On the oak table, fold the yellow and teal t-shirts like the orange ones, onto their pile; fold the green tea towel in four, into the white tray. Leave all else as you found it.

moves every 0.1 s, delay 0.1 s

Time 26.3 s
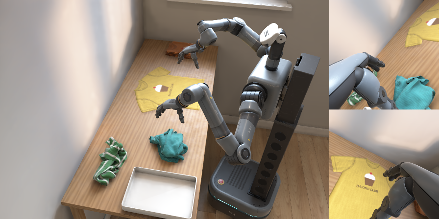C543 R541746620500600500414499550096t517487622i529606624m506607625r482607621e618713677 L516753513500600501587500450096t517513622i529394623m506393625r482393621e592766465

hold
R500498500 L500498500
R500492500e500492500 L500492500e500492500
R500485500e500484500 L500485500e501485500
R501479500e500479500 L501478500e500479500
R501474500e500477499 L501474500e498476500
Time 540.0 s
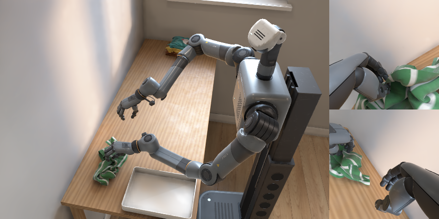C543 R458775536486599502404487474033t517522624i526572624m506572624r485572621e551703600 L442796486443582495582557507011t517465622i525439624m506435624r486439621e559759433

Lt501486495i499509497m500504498r500504500
Lt501482494i499511496m500505498r500504500
Lt499501502i500500501m500504501r500501500
Lt499510504i500495502
Lt501501501i500501500m500499501r500502500
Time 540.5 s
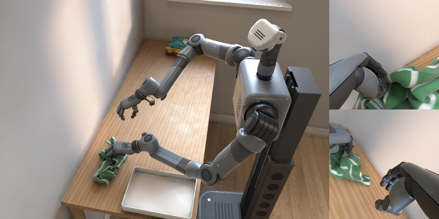C543 R458775536486599502404487474033t517522624i526572624m506572624r485572621e551703600 L442796486443582495582557507001t517460622i524443624m506441624r486442621e559759433

Lt502483493i499511496m500505497r500505500
Lt504469485i498519492m500509495
Lt499503502i500499501m500504501r500504500
Lt501508503i500497501m500498502r500505500
Lt502494498i500505498m500500501r500501500
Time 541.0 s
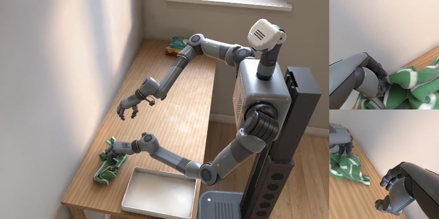C543 R458775536486599502404487474033t517522624i526572624m506572624r485572621e551703600 L442796486443582495582557507000t516458622i524444624m506445624r487447621e559759433

Lt504477490i499514495m500506497r500501500
Lt505468483i498519492m500509495
hold
Lm500508496
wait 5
L501493500
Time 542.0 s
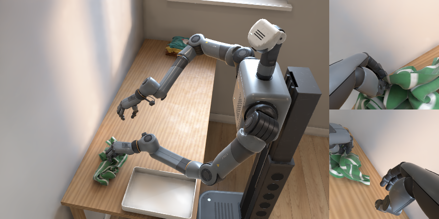C543 R458775536486599502404487474033t517522624i526572624m506572624r485572621e551703600 L442796486443582495582557507000t516455621i524445624m506445623r487449621e559759433

L501486499
L502484499
L502485499
L502484499
L501485499
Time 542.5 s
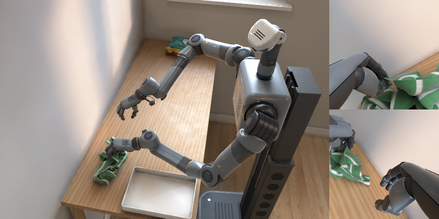C543 R458775536486599502404487474033t517522624i526572624m506572624r485572621e551703600 L443790485443582495582557507000t516455621i524445624m506445623r487449621e560759432

L501491499
hold
L500499500
hold
hold
hold
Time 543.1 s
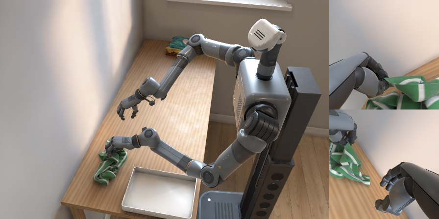C543 R458775536486599502404487474033t517522624i526572624m506572624r485572621e551703600 L443785485443582495582557507000t516455621i524445624m506445623r487449621e560759431

L501491499500502499500
L502482497500504498500
L503478496500505497500
L503478496500504497500e498497488
L503478496501504497500e497496488
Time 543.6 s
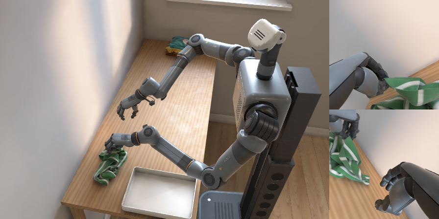C543 R458775536486599502404487474033t517522624i526572624m506572624r485572621e551703600 L444778484446584498584554502000t516455621i524445624m506445623r487449621e560759429

L502479496500504497500e497496489
L502478496500504497500e496495490
L502478496500505497500
L502478495500505497500
L502478495500505496500
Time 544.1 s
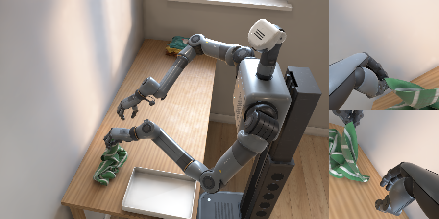C543 R458775536486599502404487474033t517522624i526572624m506572624r485572621e551703600 L446765482451587503587549494000t516455621i524445624m506445623r487449621e558756422

L502478496500506496500t506473485
L502479496500506496500
L502478495499505497500
L503479496499505497500
L502487498
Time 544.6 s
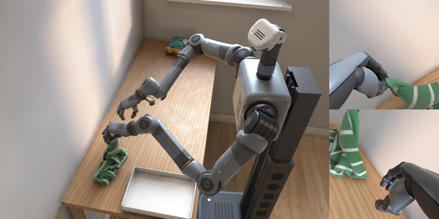C543 R458775536486599502404487474033t517522624i526572624m506572624r485572621e551703600 L447755480457590507589544486000t516455621i524446624m506445623r487449621e555753417

L501495499500501499500
hold
hold
hold
hold
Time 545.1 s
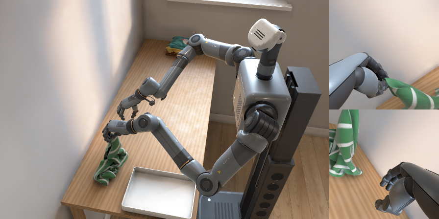C543 R458775536486599502404487474033t517522624i526572624m506572624r485572621e551703600 L447753479458591508589543484000t516455621i524446624m506445623r487449621e553751416

L500500500
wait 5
L500500500
hold
R500499500
Re500502501 L500499500e497501497
Re501504501 Le496504497
Re501505502 Le495508499
Re501505502 Le495510500
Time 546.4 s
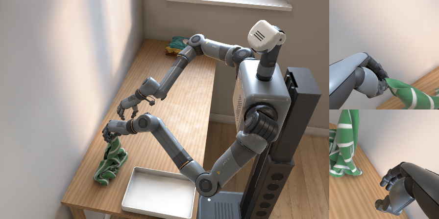C543 R458775535486599502404487474033t517522624i526572624m506572624r485572621e552704600 L447753479458591508589542484000t516455621i524446624m506445623r487449621e552752415

Re501506502 Le493512500
Re501507502 L500498500e493513500
Re501508502 Le492514500
Re502508502 Le492513500
Re501508502 Le493512501
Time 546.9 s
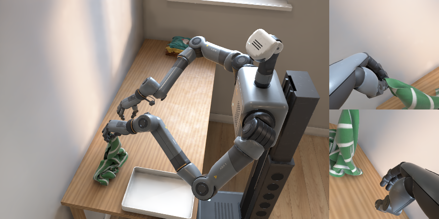C543 R458775536486599502404487474033t517522624i526572624m506572624r485572621e552708602 L447753479458591508589543484000t516455621i524446624m506445623r487449621e548760415

Re501507501 L500499500e494510501
Re501506501 Le495509501
Re501505501 L500501500e496507500
R500500500 Le498505500
hold
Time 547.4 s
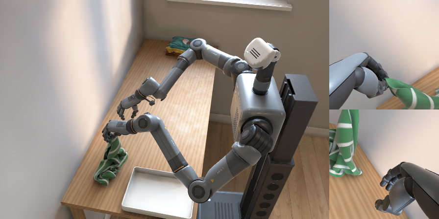C543 R458775536486599502404487474033t517522624i526572624m506572624r485572621e553711602 L447753479458591508589543484000t516455621i524446624m506445623r487449621e545764416

hold
hold
R499501498t500501500r500499500
R492504491500497499500i500499500m500499500
R484507484500493497500i500498500m500498500r500498500 L500500500
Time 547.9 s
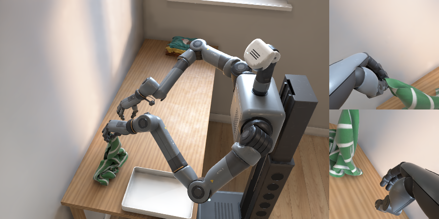C543 R458776535487599502404488474033t517522624i526572624m506572624r485572621e553711602 L447753479458590508589543484000t516455621i524446624m506445623r487449621e545764416

R481508481499492497500t500504499i500499500m500499500
R481509480499492497500t500502500i500499500m500498500r500498500
R482510481499491497500t500503500m500499500
R482510481499491497500t501506499i500497500m500498500
R483511481499492498500t500501500i500500501m500499500
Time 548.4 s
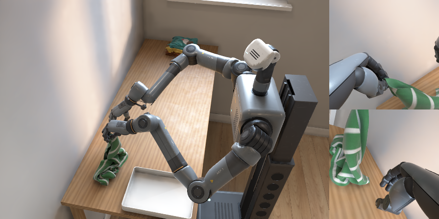C543 R448781525493600499409493459027t517526623i526570624m506569624r485569621e543713592 L447753479458591508589543484000t516455621i524446624m506445623r487449621e545764416

R484512481500493498500t500504499i500497500m500498500r500499500
R484512481500494498500t500497501i500499500m500499500e484504472
R484513481501495498500m500501500
R485515482501495499500m500500501
R487516482501495499500t500499500m500499500
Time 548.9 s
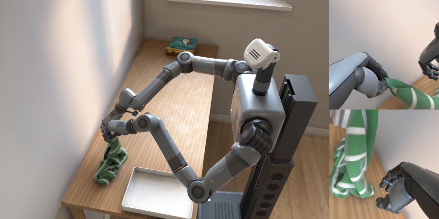C543 R439788514498600499415498448025t517526624i525568625m506568624r486568621e535716576 L447753479458590508589543484000t516455621i524446624m506445623r487449621e545764416

R487517482501495499500m500499500
R487516483501495499500
R493510490
R498503496
hold
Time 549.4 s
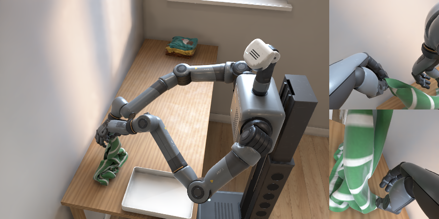C543 R434795506500600500419500442025t517526624i525568625m506567625r486568621e530724560 L447753479458591508589542484000t516455621i524446624m506445623r487449621e545764416

hold
hold
hold
R499505500500499500500
R498509501
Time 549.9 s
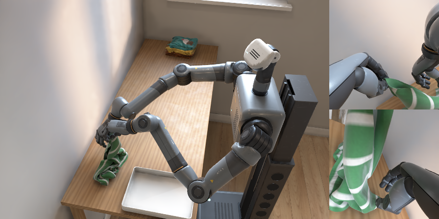C543 R434795506500600500419500442025t517526624i525568625m506567625r486568621e531724560 L447753479458591508589543484000t516455621i524446624m506445623r487449621e545764416

R497511500
R496510500
hold
R500502500
hold
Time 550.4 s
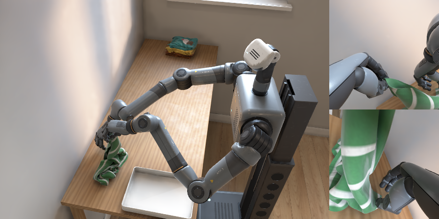C543 R433800506500600500419500441025t517526624i525568625m506567625r486568621e531727556 L447753479458591508589542484000t516455621i524446624m506445623r487449621e545764416

hold
hold
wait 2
R500504500
R500508500
R500510500
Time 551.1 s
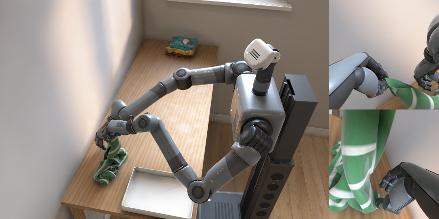C543 R433801506500600500419500441025t517526624i525568625m506567625r486568621e531728555 L447753479458591508589543484000t516455621i524446624m506445623r487449621e545764416

R500509500
R500506500
hold
hold
hold
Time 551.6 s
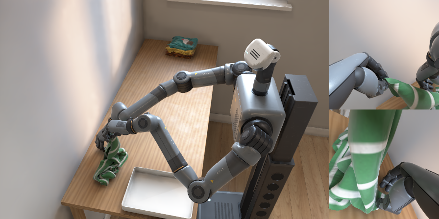C543 R433804506500600500419500441025t517526623i525568625m506567625r486568621e531730553 L447753479458590508589543484000t516455621i524446624m506445623r487449621e545764416

hold
R500502500
hold
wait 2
Rt500502500i500498500m500498500r500498500
Rt500504499r501494500
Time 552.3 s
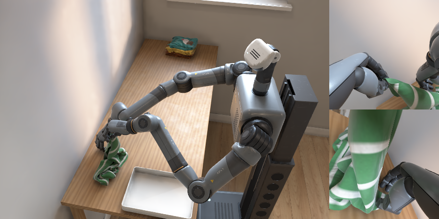C543 R433804506500600500419500441025t517526623i525567625m506567625r486568621e531730553 L447753479458590508589543484000t516455621i524446624m506445623r487449621e545764416

Rt500502500r500498500
Rt500505499i500497499m500498499r500495500
Rt501511498i500494499m500497499
Rt500502500i500498500m500498500r500499500
Rt501505499i500497500m500498500r500497500
